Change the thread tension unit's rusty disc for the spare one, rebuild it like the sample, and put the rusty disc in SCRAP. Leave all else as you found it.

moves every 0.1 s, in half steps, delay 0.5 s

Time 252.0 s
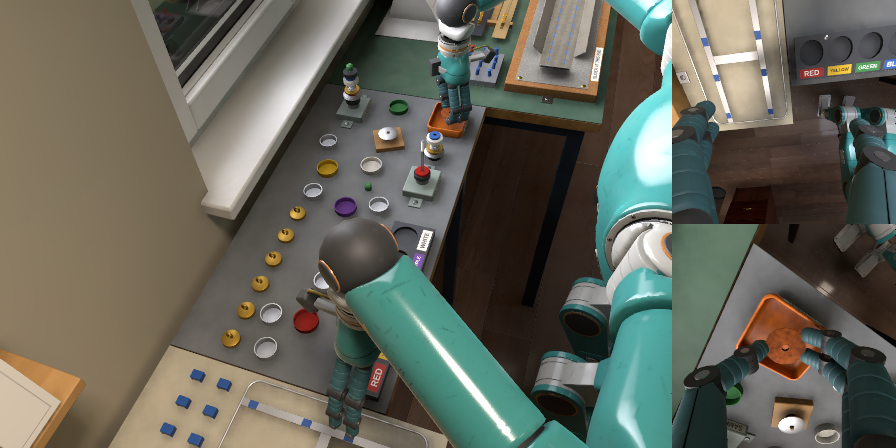C551 R538702485500600500526500403030t500477646i512524647m488523646e602642524 L495668325499600500549501587126t500575645i512426647m488426647e543630271

R500500500500498500500t500501500i500499500m500499500
Rt500499500i500501500m500501500
Rt500498500i500502500m500502500
R500500500500502500500m500502500
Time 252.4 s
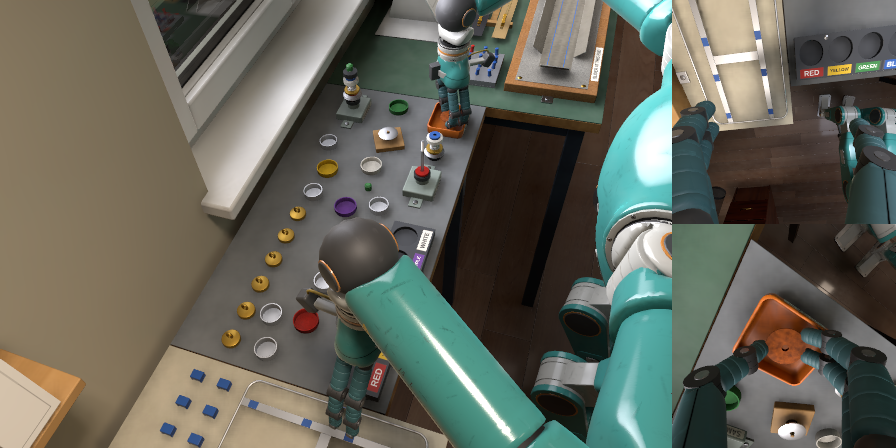C551 R538704485500600500526500403030t500476646i512524646m488524646e602643524 L495668324499600500549501587126t500575645i512426647m488426647e543630271

hold
R500496500t500496500i500504500m500504500
R500486500t500495500
R498474500m500503500
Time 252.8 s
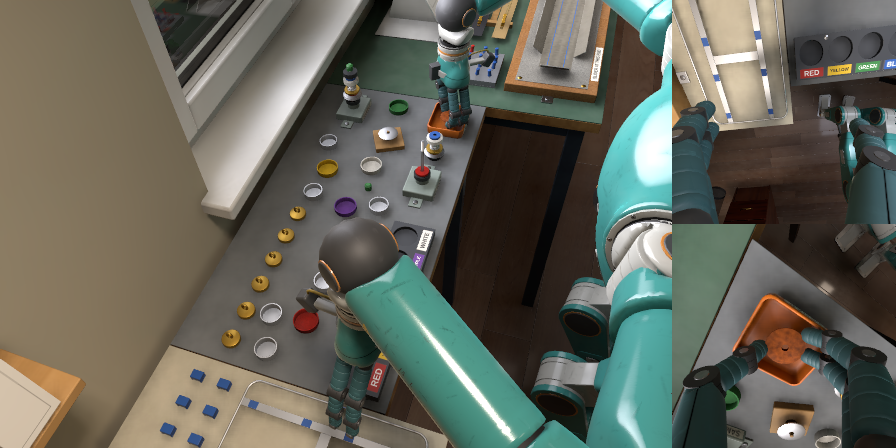C551 R538704485500600500527500404032t500475646i512525647m488524646e602643524 L495668324499600500549501587126t500575645i512426647m488426647e543630271

R488468498
R475468493m500501500
R456474487
R442482482
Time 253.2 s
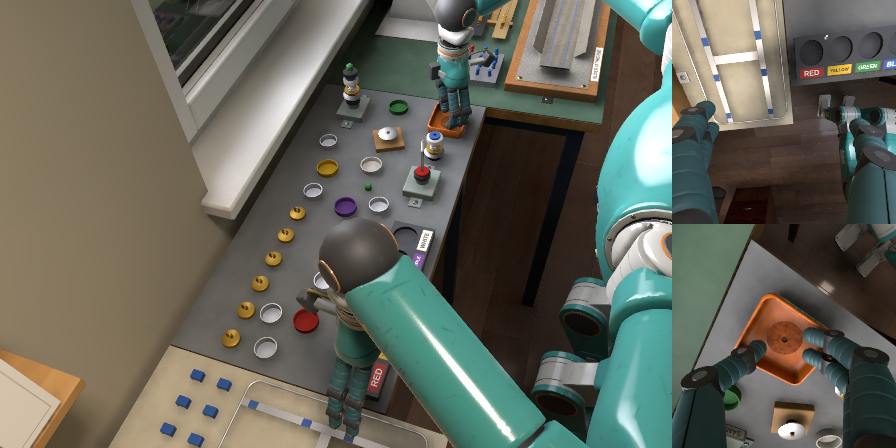C551 R538704485500600500526500403037t500473646i512527647m488527646e602643524 L495668324499600500549501587126t500575645i512426647m488426647e543630271

R439488481
R440494484e445494468
R438498483
R437500481
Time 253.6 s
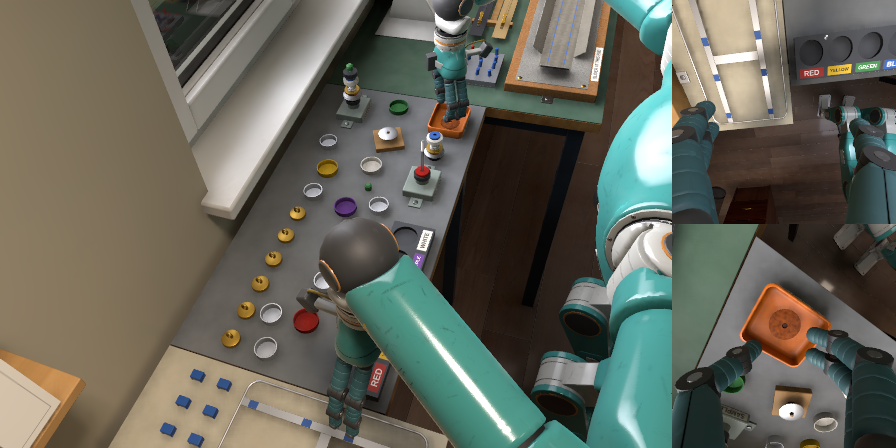C551 R535697485500600500526500403043t500469646i512530647m488529646e599640522 L495668324499600500549501587126t500575645i512426647m488426647e543630271

R439506481
R444510484
R456514487
R469516492502500502500
